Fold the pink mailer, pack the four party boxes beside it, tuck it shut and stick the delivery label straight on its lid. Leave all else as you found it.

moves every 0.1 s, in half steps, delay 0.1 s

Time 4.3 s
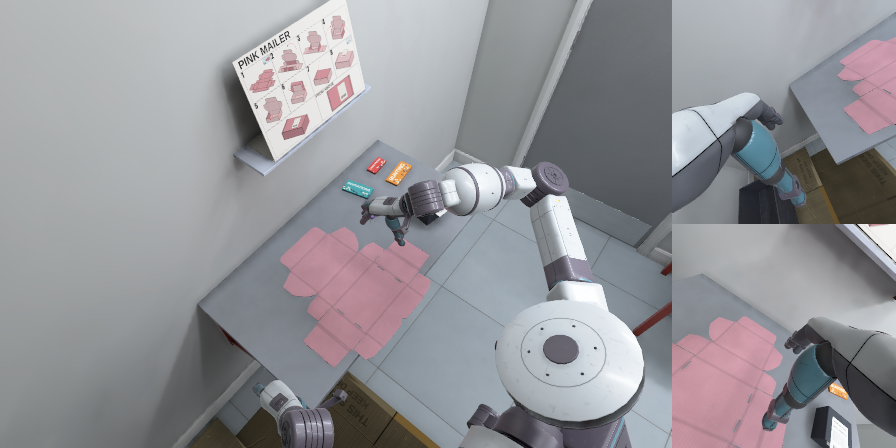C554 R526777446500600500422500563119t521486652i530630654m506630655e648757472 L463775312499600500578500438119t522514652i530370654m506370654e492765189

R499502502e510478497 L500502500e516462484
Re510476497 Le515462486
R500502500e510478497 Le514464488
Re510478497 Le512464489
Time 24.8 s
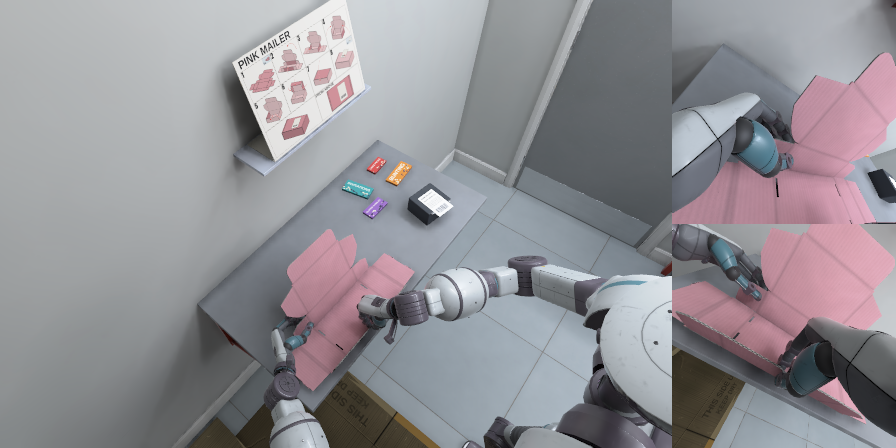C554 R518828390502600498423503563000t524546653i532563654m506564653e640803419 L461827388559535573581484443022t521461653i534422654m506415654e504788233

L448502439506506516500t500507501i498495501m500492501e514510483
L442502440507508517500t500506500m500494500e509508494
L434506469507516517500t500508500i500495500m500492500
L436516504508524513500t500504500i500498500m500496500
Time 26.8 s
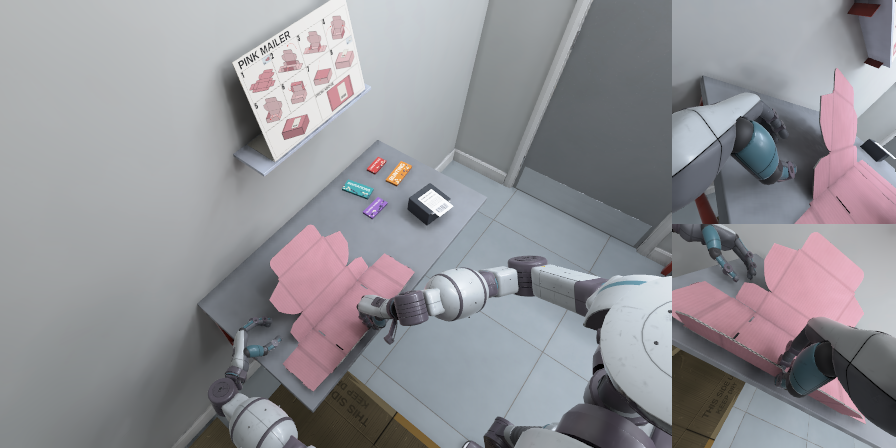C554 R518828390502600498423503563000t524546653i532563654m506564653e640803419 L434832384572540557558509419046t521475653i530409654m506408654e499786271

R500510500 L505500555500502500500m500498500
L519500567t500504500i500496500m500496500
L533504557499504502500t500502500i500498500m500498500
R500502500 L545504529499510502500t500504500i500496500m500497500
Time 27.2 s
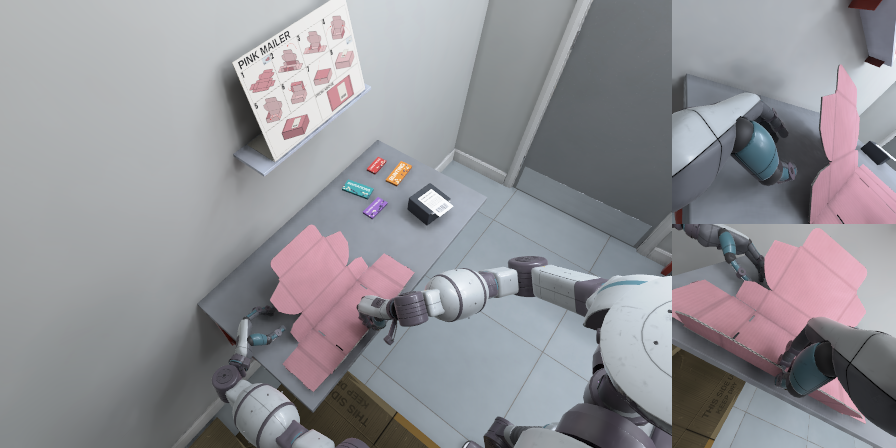C554 R518830390502600498423503563000t523546653i532563654m507564653e640803419 L437832395573540556557509418052t521478653i530406654m506406654e499784280

L552498502499516502500t501502500i500499500m500499500e503510478
L556496483499520502500t501503500i500497500m500497500e501510464
L557494474499524502500
R500500500 L560494476499528502500t500502500
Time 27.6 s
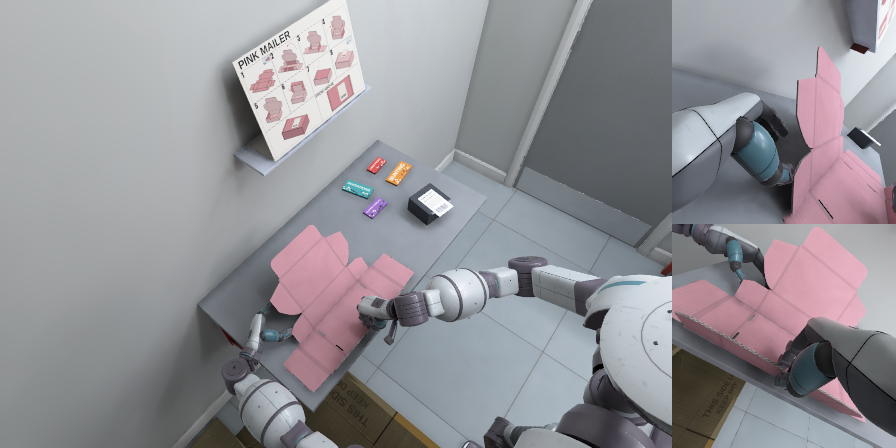C554 R518830390502600498423503563000t523546653i532563654m507564653e641803419 L449832395579542546546509412057t521480653i530403654m506403654e500787277

L563494483500530500500t500502500
L566494493501528498500
L568496501501524498500t501503501
L565496511t502503501
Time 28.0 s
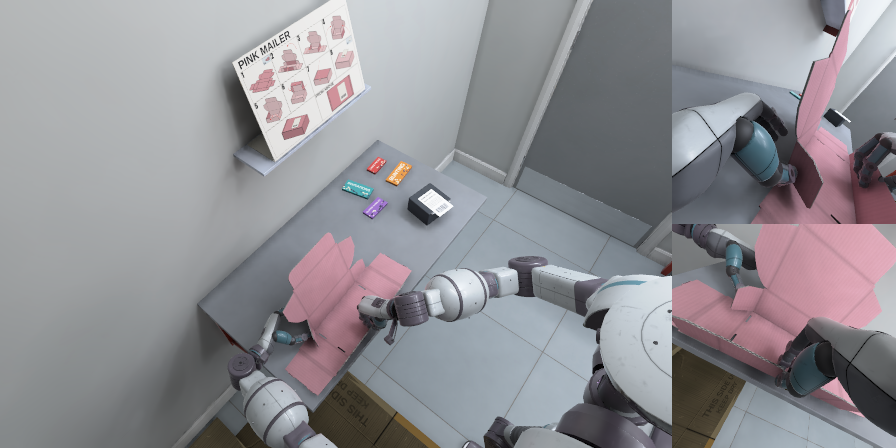C554 R518830390502600498423503563000t523546653i532563654m506564653e641803419 L463831391586542529528509404059t520481653i530402654m506402654e501788275

L562496524500500500500e516522467
L552494534500488500500
L538492534501484498500m500502500
L511496498t500495499i500503500m500501500
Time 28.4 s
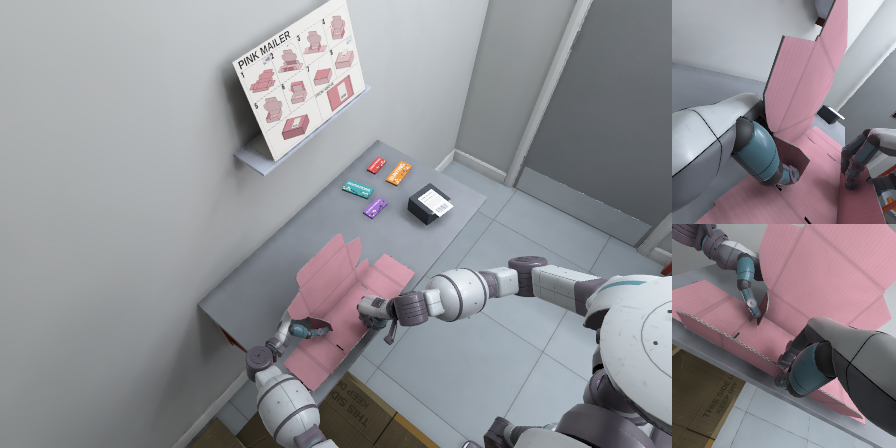C554 R518830390502600498423503563000t523546653i532563654m507564653e641803419 L475829396585543530529509405062t521484654i530401654m506402654e504792269

L483498454500496500500t500493499i500504500m500502500
L458492424500492500500i500505500
L444488409501484498500t500495500i500506500m500502500
L441480407501478498500t500496500m500503500e500492402
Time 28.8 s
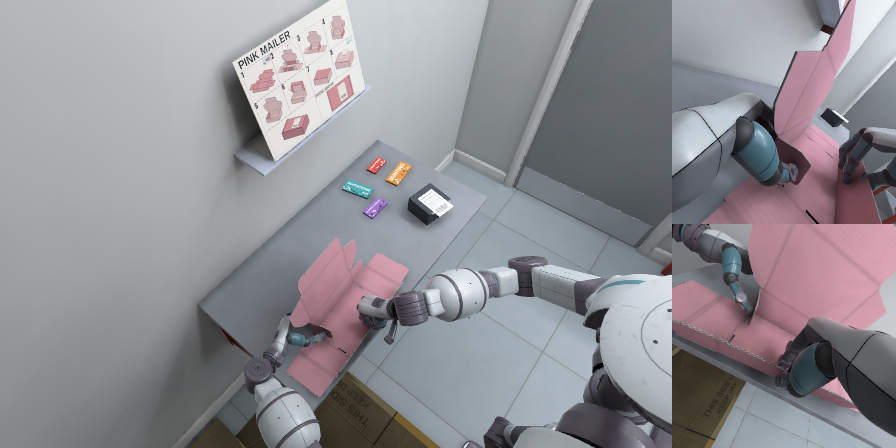C554 R518830390502600498423503563000t522546653i532563653m506565653e641803419 L470828387583543536535509407054t522478653i530404655m506404654e505794260

L445476415500476500500t500496500i500504500
L466484447500484500500t500496500i500504500m500503500
L490496483t500495499i500504499m500503499
Lt500501500i500501500m500501500
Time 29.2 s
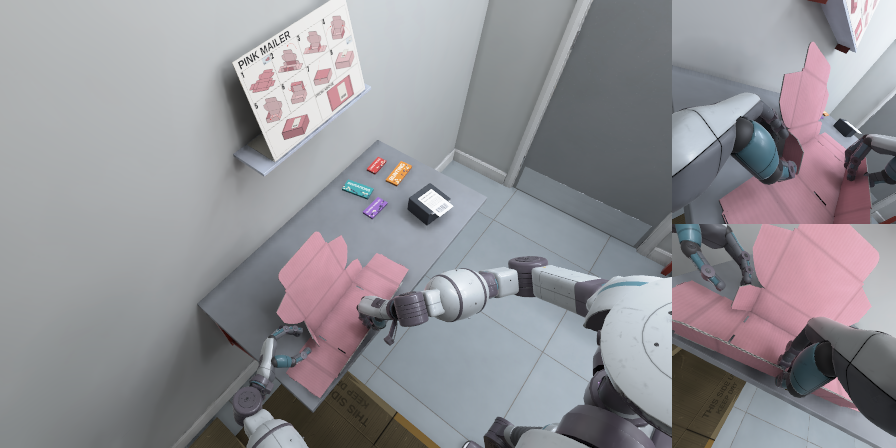C554 R518829390502600498422503563000t522546653i532563654m506565653e641803419 L461824372577543547548509413045t522474653i530409655m506408654e505792241

Li500499500m500501500
L499500502
hold
L500498497
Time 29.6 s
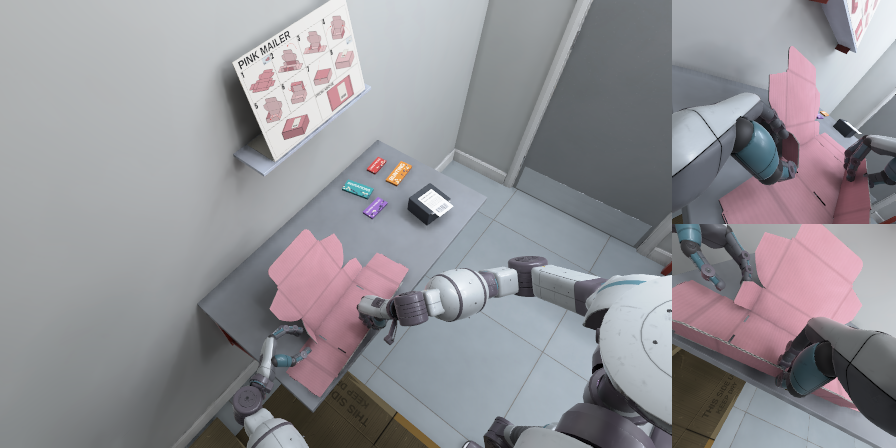C554 R518830390502600498422503563000t522546653i532563654m506565653e641803419 L460824373578542547548509413046t522475653i530409654m506409654e505792242

Rt498530486m500493497 L500498497
hold
hold
L523490477492486504500t500499500i500501500m500501500
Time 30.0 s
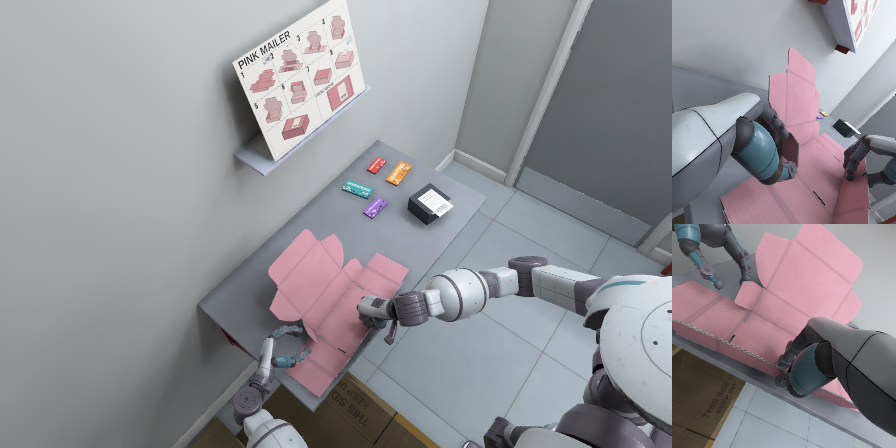C554 R518830390502600498423503563000t522546653i532563654m506565653e641803419 L460824372578542547548509413046t522475653i530409654m506409654e505792241

L548478453485474507500t500497500i500502500
L565470435483468510500t500499500m500502500
L570468434482466512500t500497500i500502500m500501500e531450355
L570470439480466511500t499500500i500501500e526438369
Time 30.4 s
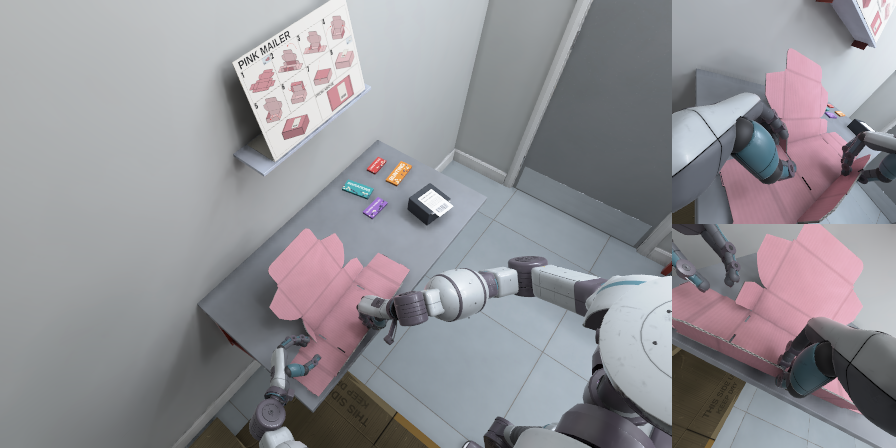C554 R518829390502600498423503563000t522546653i532563654m506565653e641803419 L470820363565552555563504422042t522473653i530411654m506410654e508787219

L562474450484470509500t500499500
L556480459488476506500t500496500i500503500m500502500
L552482463489478505500t500501500i500499500m500499500e518458439
L561486465490480503500t500497500i500503500m500501500e543498449
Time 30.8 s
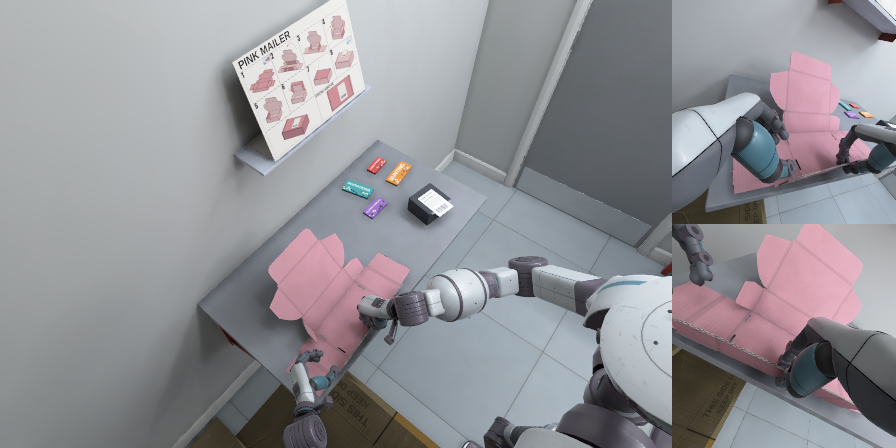C554 R518830390502600498423503563000t522546653i532563654m506565653e641803419 L481815353550562561577501436040t522472653i530412654m506411654e511773195

Rt499531487 L579490470493480503500t500501500i500501500e557518454
L590500475496482502500i500501500m500500501e559524461
L587516483497484500500t500495500i500502500m500502500e569544475
L573540490498486499500t500499500i500500501e578564489
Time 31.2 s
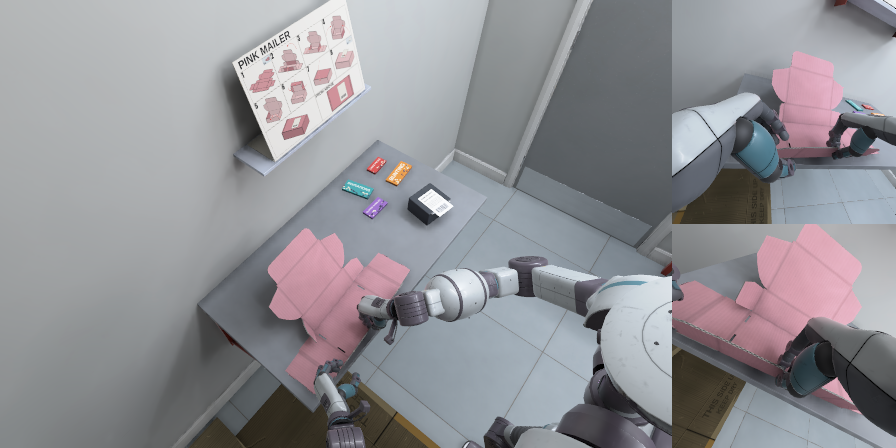C554 R518829390502600498423503563000t522546653i532563654m506565653e641803419 L499814346537566565586501450038t522471653i530414654m506411655e522774185

L540564501500488500500t500499500i500502500e569568507
L505570513500492500500t500499500m500501500e546560522
L473550528498494499500t500499500i500501499e514548536
L455522539500494500500t500502500i500497500m500499500e491538548
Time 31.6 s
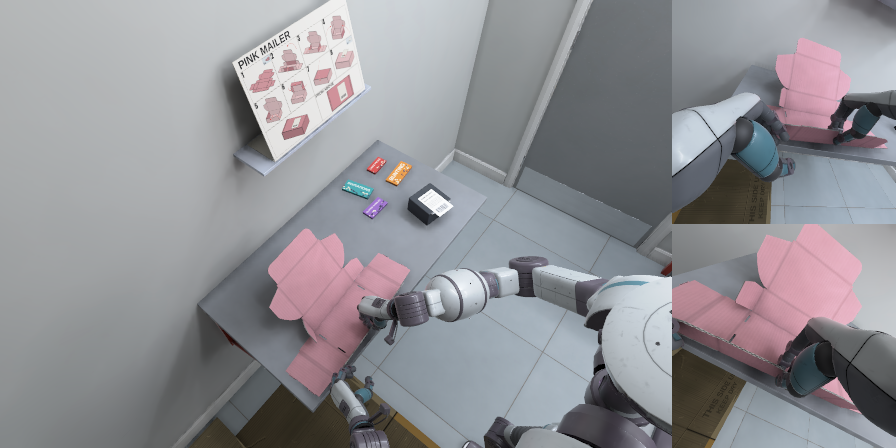C554 R518830390502600498423503563000t522546653i532563654m506565653e641803419 L505826347532566568590500457034t522468653i530416654m506414654e536788185

L454508548t500506500i500494500m500496500
L462504554t500504500i500496500m500498500
L476500562497502500500t500505500i500493500m500496500
L491500565497508500500t500502500m500498500
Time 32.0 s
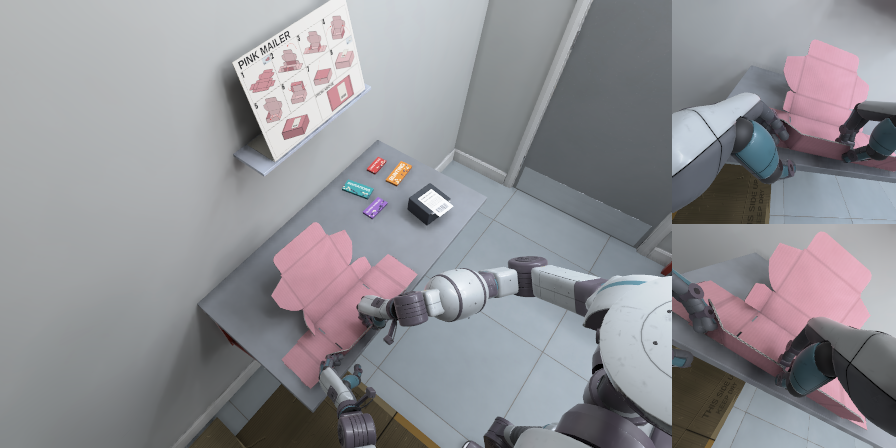C554 R518829390502600498423503564000t523546653i532564654m506564653e640803419 L496828358531566568591500458041t522473653i530413654m506411654e533795196

L509500565500512500500
L519500557502516501500t500498500i501501501m500503500
L520500538500514500500t500496500i500502500m500501500
L515498520500510500500t500493500i500504500m500501500
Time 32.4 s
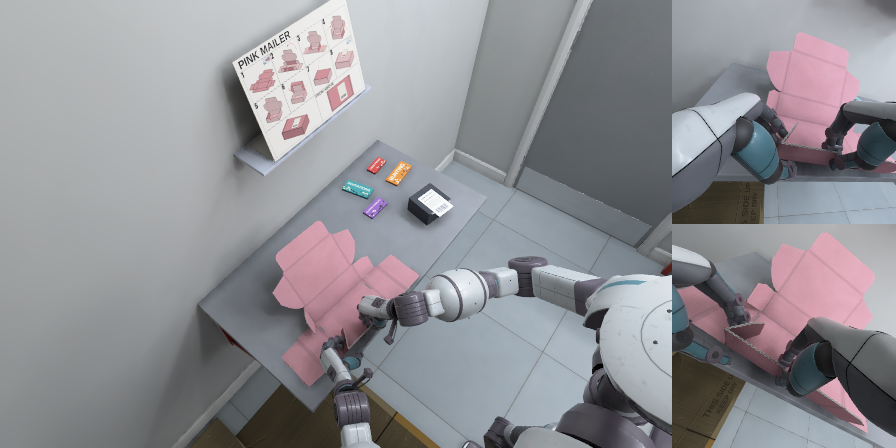C554 R518830390502600498423503564000t523546653i532565654m506563652e641803419 L498828371537567565587500450044t522474653i530408655m506411654e526798208

L513500509500508500500t500494499i500504499m500501499
L511500505500506500500m500502500
L508500503500504500500t500497500i500503500m500502500
L508502503500504500500t500498500
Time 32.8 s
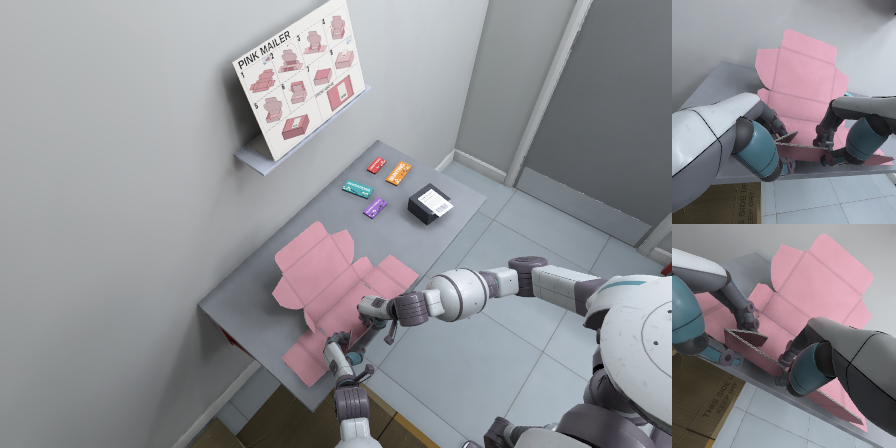C554 R518830390502600498423503564000t523546653i532565654m506564653e641803419 L501828373540567562584500446035t522467652i530412654m506412654e523797211

L507500500i500502500m500501500
L508500499t500497500i500503500m500502500
L508500499i500504500m500503500
L508500499t500496499i500505499
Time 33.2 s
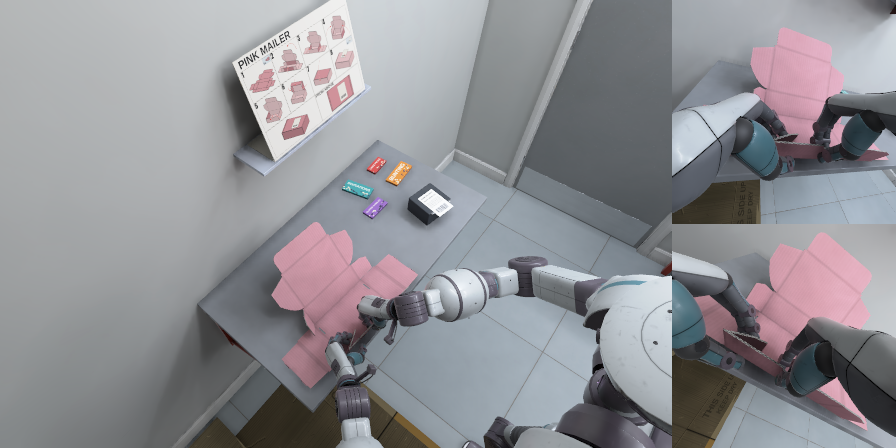C554 R518830390502600498423503563000t523546653i532564654m506564653e641803419 L503828373541567562583500444030t522464652i530414654m506414654e523797210

L507500497t500495499i500505499m500504500
L506500499t500494499i500505499m500504499
Lt500495499i500504499
Lt500495499i500504499m500504499
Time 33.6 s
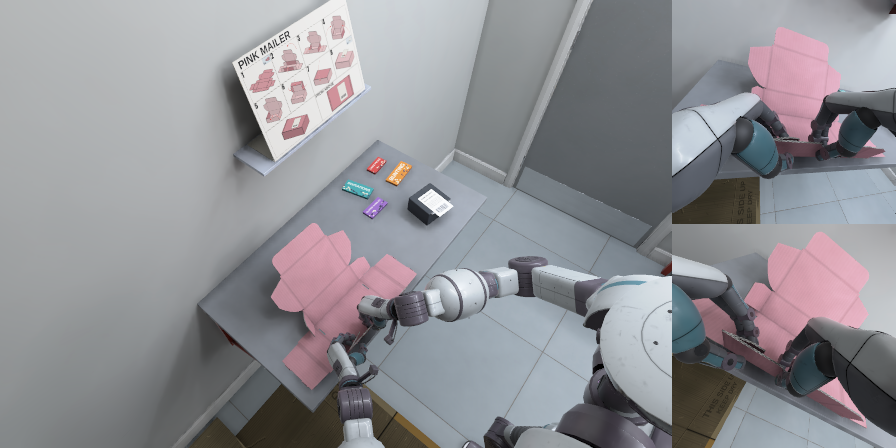C554 R518830390502600498423503563000t523546653i532564654m506564653e641803419 L504828372541567562583500444020t522459652i530419653m506417654e524797210

Lt500495498i500504499m500504499
Lt500495499i500504500
Lt500495499i500504499m500504499
Lt501496499i500504499
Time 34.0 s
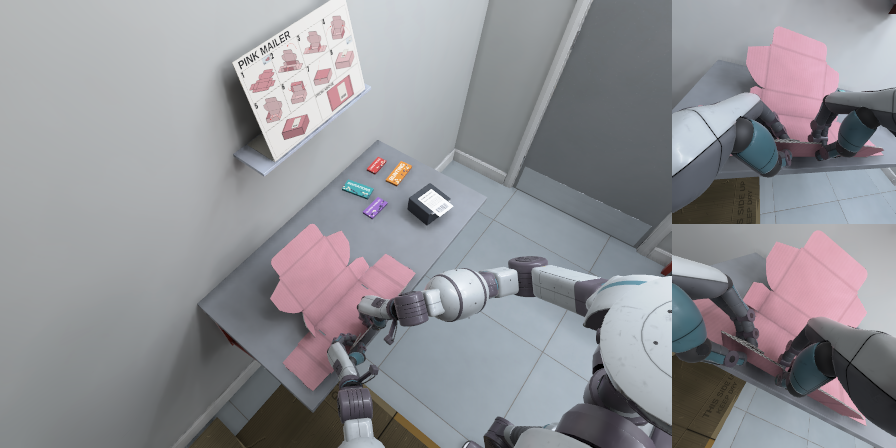C554 R518830390502600498423503563000t523546653i532564654m506564653e641803419 L504828372541567562583500444011t522453650i530423653m506420653e524797210

Lt501495499i500505499m500504499
R507500493 L509500494t501494498i500505499m500504499
R524500483 L525500481i500505499m500505499
R537500472500498500500 L538500470500498500500t501492497i500506498
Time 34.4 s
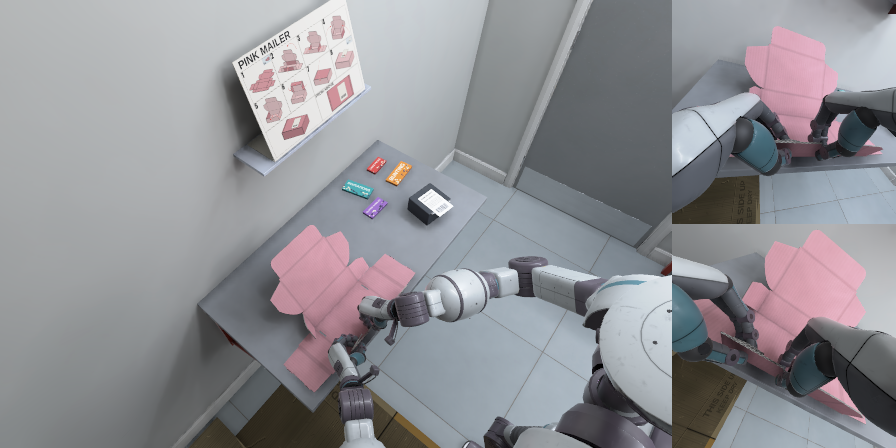C554 R519830389502600498423503563000t523546653i532564654m506565653e641803419 L505828372541567562583500444007t522451650i530426653m506422653e524797210

R542498468 L545498468t501491497i500506498m500505499e530500465
R543498469498498499500 L545498468501498498500t501490497i500507498e530500465
R542500468498498499500t499531486e526502501 L541500470501496498500t501489496e533500467
R533502474498498499500 L529498479500500500500t501489497m501505499e514494476
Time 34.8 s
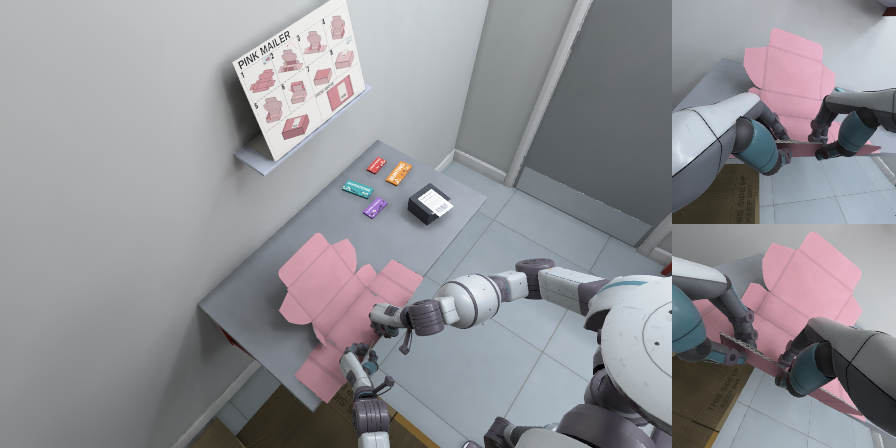C554 R528829382501600498422502562000t523546653i532564654m506565653e647805418 L515827364540566563584500446006t523451650i530427653m506423653e531798202

R515498489 L504488498500510500500t500492498i500505499e470474494
L485482511498516499500t500495498i500503499m500502499
L474474513498516499500t501499499i500499500m499499500
Ri497482492m501495498 L477468506500512500500i500499500m499499500
